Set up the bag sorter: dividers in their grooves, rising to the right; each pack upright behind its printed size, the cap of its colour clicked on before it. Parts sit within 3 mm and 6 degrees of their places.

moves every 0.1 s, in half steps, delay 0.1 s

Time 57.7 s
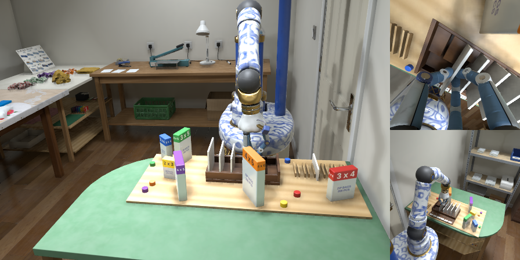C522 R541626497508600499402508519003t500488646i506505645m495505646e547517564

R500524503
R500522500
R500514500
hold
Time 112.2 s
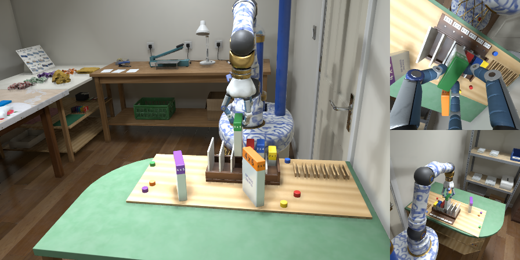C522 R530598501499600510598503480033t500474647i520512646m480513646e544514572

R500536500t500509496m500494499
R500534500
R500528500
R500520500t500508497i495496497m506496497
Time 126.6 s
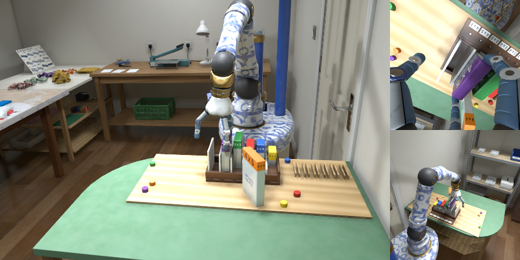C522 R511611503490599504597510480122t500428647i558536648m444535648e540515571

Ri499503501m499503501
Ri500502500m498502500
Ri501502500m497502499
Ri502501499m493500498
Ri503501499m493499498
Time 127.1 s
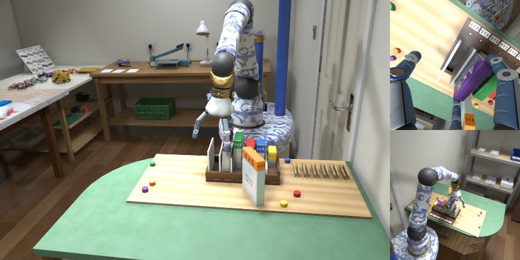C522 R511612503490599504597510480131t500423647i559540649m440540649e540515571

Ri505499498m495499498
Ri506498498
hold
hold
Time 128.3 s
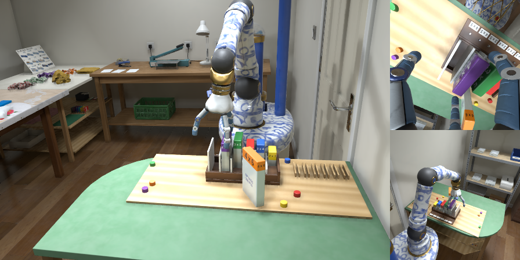C522 R511606503490599504597510480134t500425647i565537647m435538647e541514573

R508468486501496498500t500509500i491495500m509494500
R513472479501494498500t500506500i491495500m509495500
R518476471500490497500t500504500i491494500m509495500
R522480467500488497500t500505500i491494500m509495500
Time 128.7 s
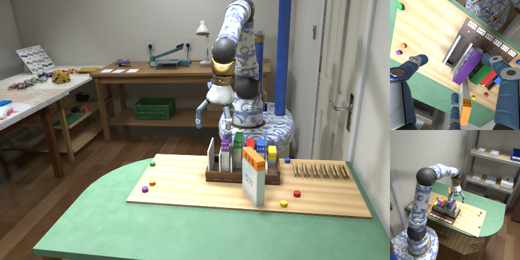C522 R513600500491600504598510484108t500437647i553531647m447531647e541515572

R523482462501488496500t500506500i491495500m509495500
R524486461501488496500t500508500i490495500m510494500
R525488459500486497500t500508500i490495500m510494500
R527490460500486497500t500508500i490494500m510494500
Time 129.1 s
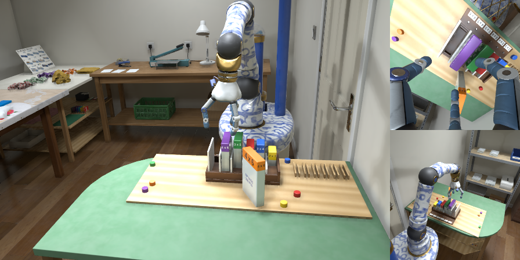C522 R518596492493600503599507493085t500445647i541524647m458524647e540517566

R527492460500486497500t500508500i491495500m509495500
R525494459498486496500t500509500i495497500m505497500
R526496457498486496500t500512500i497498500m504498500
R526496457500488497500t500502499i496498499m504498499
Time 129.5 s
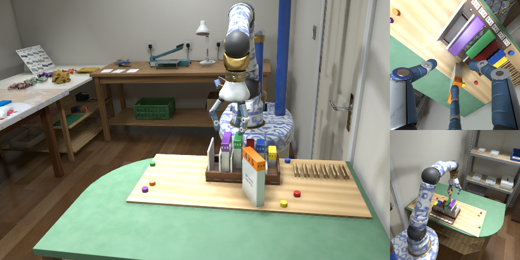C522 R523595483495600502600505503063t500456647i532519647m467519647e540520560

R525498459500488497500t500505499i491495498m509495498
R527500460498486496500t500504500i499500500m500500499
R527502460498486496500t500505499i497498499m503498499
R525502459498486496500t500502500i504502501m496502501
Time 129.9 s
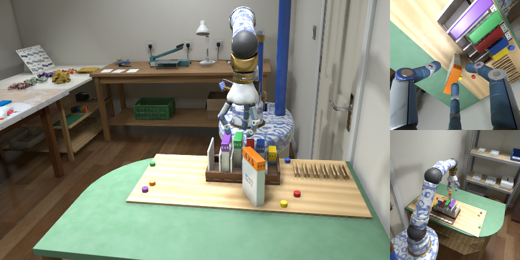C522 R529594474497600502599503513052t500463646i527516646m472516646e540524553

R523506462500488497500
R522508467498490499500
R520514470498490499500
R516516475498492499500
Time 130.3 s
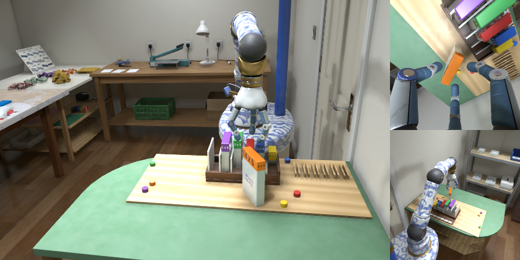C522 R534596467499600501598501521055t500464646i530518647m469518647e540528546

R511520481498494499500
R508520489498496499500
R504516495
R501512498
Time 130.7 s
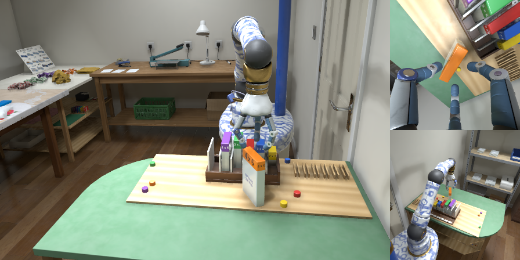C522 R536600463499600500597500525055t500464646i530518647m469518647e540530544

hold
hold
R498500499
hold
R500502500
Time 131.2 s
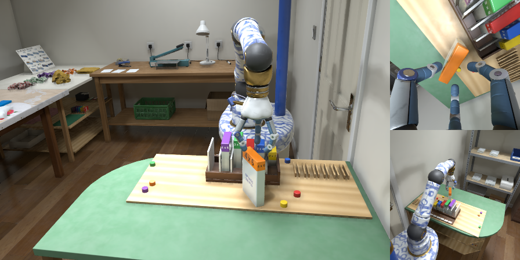C522 R536601463499600500597500525055t500464646i530518647m469518647e540531543

R499510502500498500500
R499520502
R500526500500498500500
R500528500
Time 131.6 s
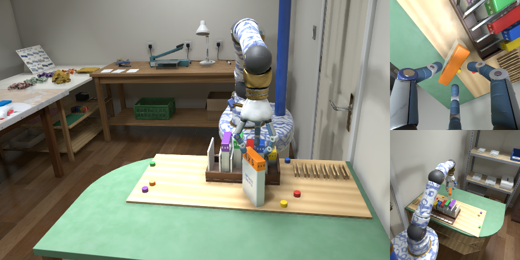C522 R536604463499600500597500526055t500464646i530518647m469518647e539531543

R500526500
R499522502
R500512500
R500504500
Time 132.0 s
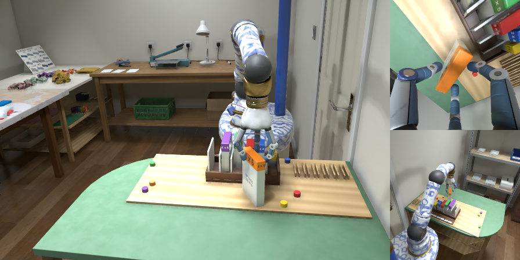C522 R536609463499600500596500526055t500464646i530518647m469518647e539532543

hold
Rt500505500i495497500m505497500
Rt500511500i490494500m510494500
Rt500511500i489494500m511494500
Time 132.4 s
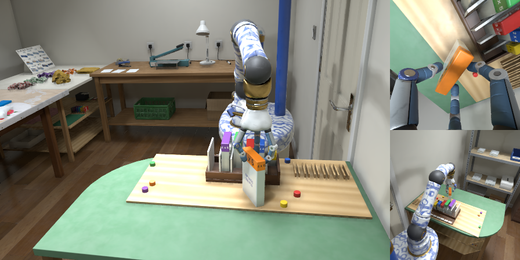C522 R536609463499600500596501526045t500469646i526515647m474515647e539532543

Rt500512500i489494499m511494499
Rt500501499i498498498m502498498
Rt500503498i496495497m503496497
Rt500505496i496494496m504495496
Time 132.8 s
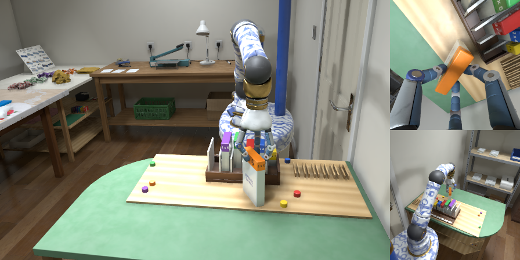C522 R536609463499600500596501526034t500473647i520513646m480513646e539532543

Rt500509497i495494498m505494498
Rm504495499
Rt500508498i497495499m503495499
Ri497494498
hold
Rm502494498
R500492500
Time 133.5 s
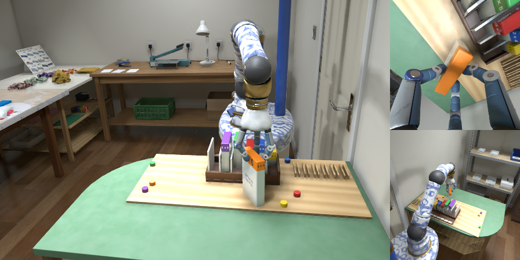C522 R536609463499600500596500526031t500473647i519512646m481512646e539532543

R500476500
R499452502i498494499m501494499
R499426502i494496497m506496497
R498408503
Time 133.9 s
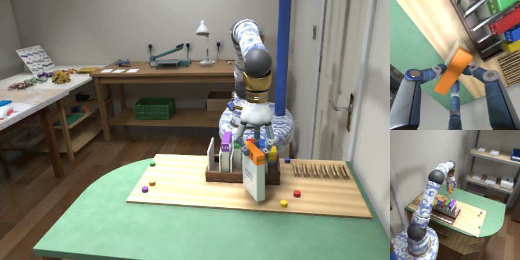C522 R536600463499600500596501526031t500473647i518511646m481511646e540530544

R497398508500502500500
R487396521503508500500i497495498m503495498
R476402537503514500500
R464418553503518500500
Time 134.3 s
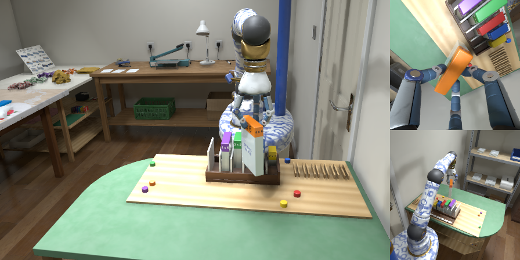C522 R534582466500600501597500523029t500473647i516512645m484512645e540529546

R455432569504522501500
R451446578504526501500
R448454581506528502500
R447460583506530502500
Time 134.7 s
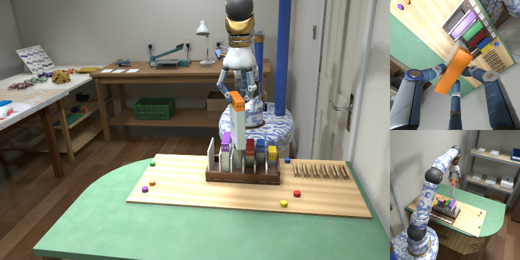C522 R524567482500600503600500503029t500473647i516512645m484512645e539520559

R445468581506528502500
R451486573504526501500
R461512560504522501500
R472538542504516501500
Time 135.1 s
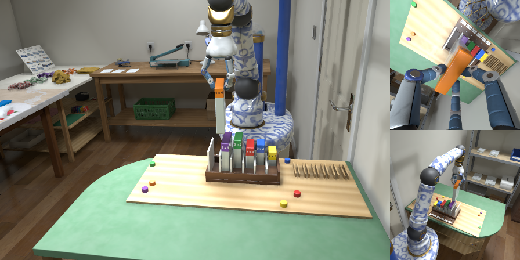C522 R514565498500600506599501484029t500473647i516512645m484512645e539515570

R481560526503508502500
R489562515502504501500
R498550506
R502530501
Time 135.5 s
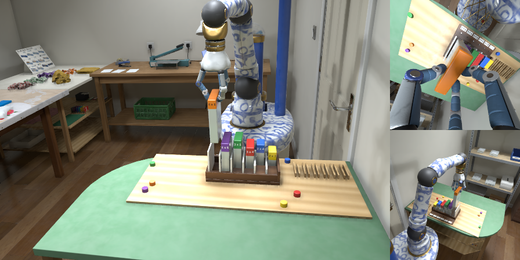C522 R511577502500600507598501480029t500473647i516512645m484512645e540514573

hold
R500500500
hold
hold
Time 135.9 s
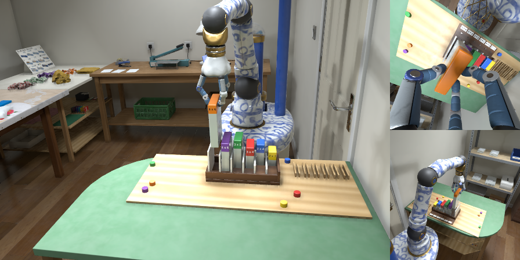C522 R511578502500600507598502480029t500473647i516512645m484512645e540514573

R499506502502498501500
R499514502
R500526500
R500534500
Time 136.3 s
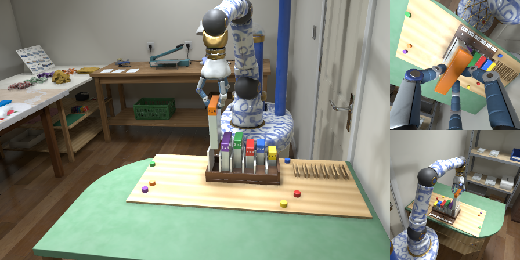C522 R511582502499600508598502481029t500473647i516512645m484512645e540514573

R500546500
R500556500
R500562500
R500560500
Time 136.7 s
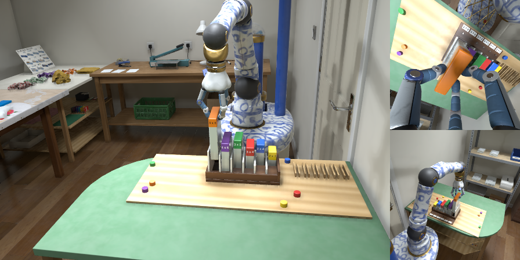C522 R511593502499600508598502481029t500473647i516512645m484512645e539515572

R500542500
R500524500
R500510497
R499506494
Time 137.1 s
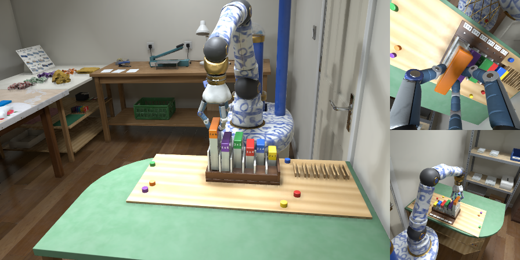C522 R511600502499600508598502481029t500473647i516512645m484512645e538515570

R500508497499500502500
R499512504496500502500
R502516511493500502500
R502520514492500501500
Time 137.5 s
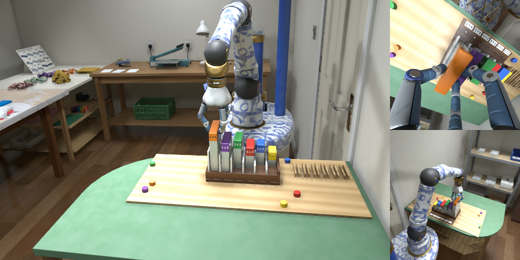C522 R511603502498600505598503481029t500473647i516512645m484512645e539515571

R503520512492500501500
R501516508
R500508503
hold
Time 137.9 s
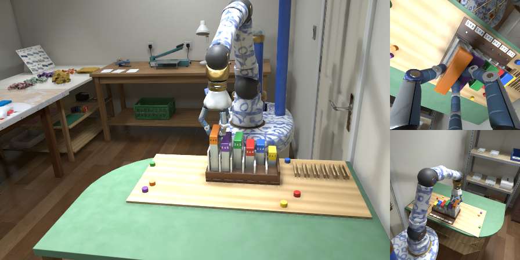C522 R511606503498600502598503481029t500473647i516512645m484512644e539514573

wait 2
Rt500506498i498497499m502497499
Rt500502500i499499500m501499500
Rt500499500i501500500m499500500
Rt500499500i501500500m498500500
Rt500498500i502501500m498501500
Rt500498500i503501500m497501500
Rt500495499i507503500m493503500
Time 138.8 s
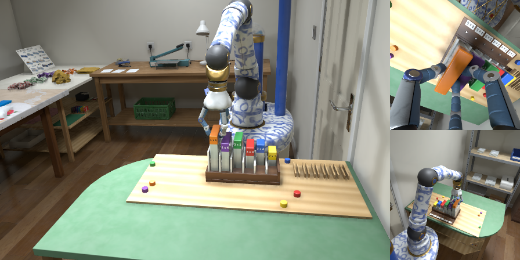C522 R511607503498600502598503481034t500470647i518513645m482513645e539514573

Rt500497499i508503501m492503501
Rt500499499i507502501
Rt500501500i505501501m496501501
Rm497500501
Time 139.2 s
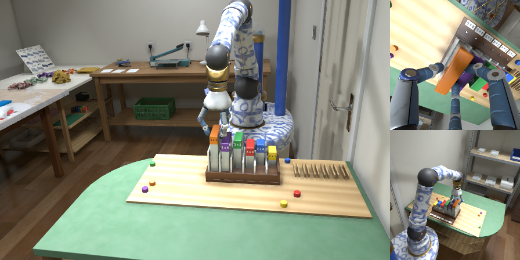C522 R511607503498600502598503481046t500468646i526516646m475516645e539514573

hold
hold
R500480500
R501462498t500503500i498499500m502499500
R506454492500506500500t500505500i497498500m504498500
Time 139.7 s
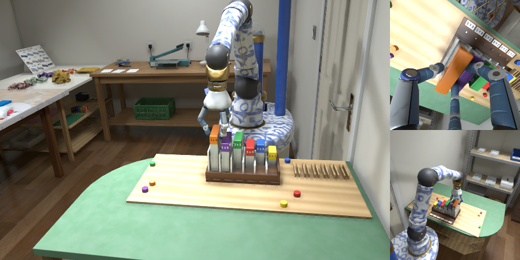C522 R511605503498600502598503481047t500468646i527516646m473516646e540514574

R516458482500516500500t500505500i497498500
R534476460500536500500t500502500m502499500
R552496442498554499500t500505498i494496498m506496498
R563516427498564499500t500501500i500499500m501500500
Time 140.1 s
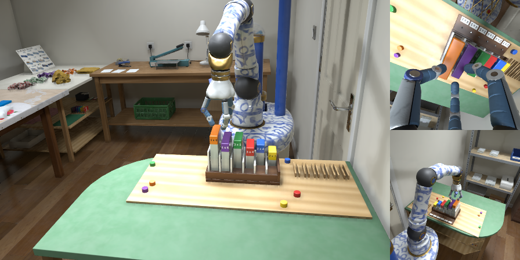C522 R516597498498600502593503463038t500473646i524514646m476514646e541515571

R565526424497566500500t500503499i496498499m504498499
R565534424497568500500t500498501i501501501m498501501
R567538425496568499500i501501501
R567540425497568498500
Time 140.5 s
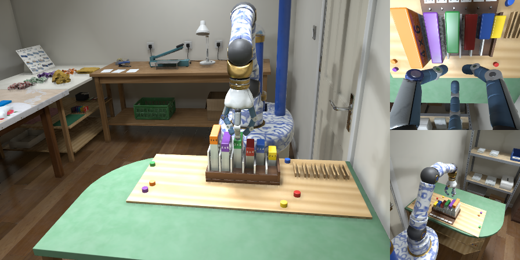C522 R530603482498600502565503424034t500475646i521512646m479512646e543521557

R566540427498568499500
R563544427498566499500
R562550429496564499500
R557558433496560499500
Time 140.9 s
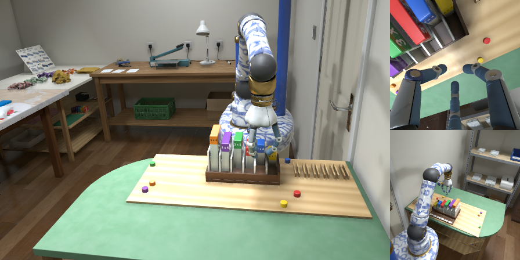C522 R544612466499600502523502403036t500474646i522513646m477513646e548531542

R552566439498554499500
R541574451498544499500
R530574465497532500500
R517562480497518500500
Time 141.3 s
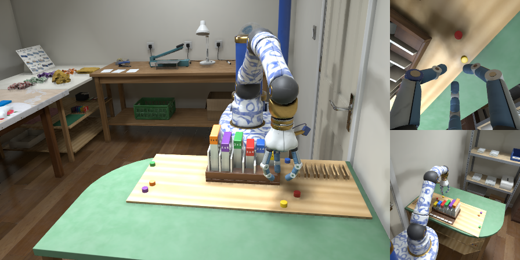C522 R553624455500600502489502401036t500474646i522513646m477513646e553540533

R506546492498508499500
R500524497
hold
hold
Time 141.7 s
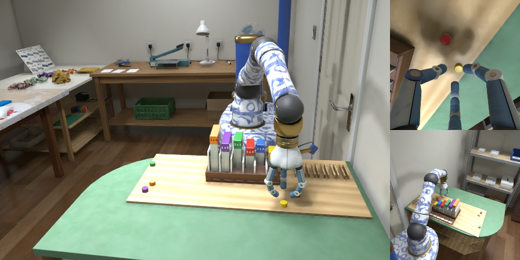C522 R555634453500600501481501402036t500474646i522513646m477513646e554545529

hold
hold
R502514501
R502530501
R502536501
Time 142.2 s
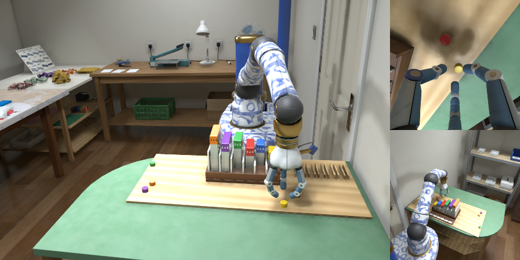C522 R556636453500600501481501402036t500474646i522513646m477513646e554546529

R500530500
R500518500
R500506500
hold
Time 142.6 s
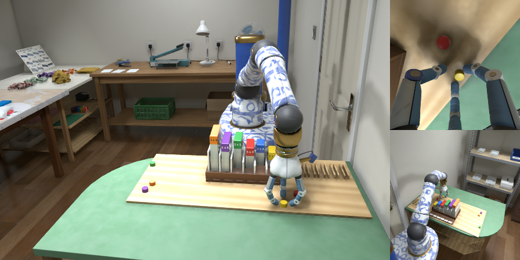C522 R556642453500600501481501402036t500474646i522513646m477513646e555548528

Rt500502500i498499500m502499500
Rt500505500i496498500m504498500
hold
Rt500505500i496498500m504498500
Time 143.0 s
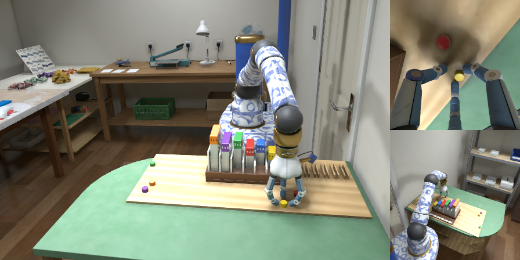C522 R556641453500600501481501402031t500477646i520512646m480512646e555548528

Rt500501500i499499500m501499500
Rt500504499i494496498m506497498
Rt500501500i499499500m501500500
Rt500504499i495497498m505497498
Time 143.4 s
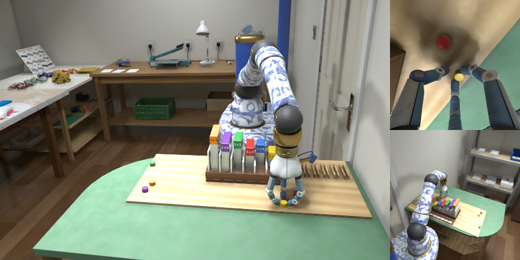C522 R556641453500600501481501402024t500480646i517510646m482510646e555547528

Rt500507497i490495495m509495496
Rt500507497i489495495m510494495
Rt500496501i501502501m500502501
Rt500494503i501504502m500504502
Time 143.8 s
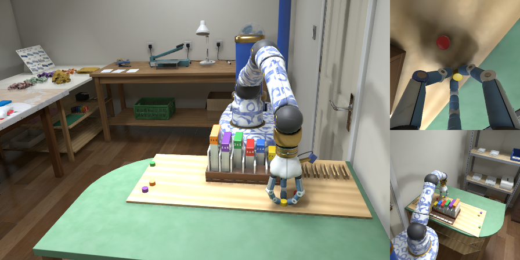C522 R556641453500600501481501402016t500487644i516506645m483506645e555548528

Ri501505502
Rm501503501
R500496500
R499478502i499501500m501501500
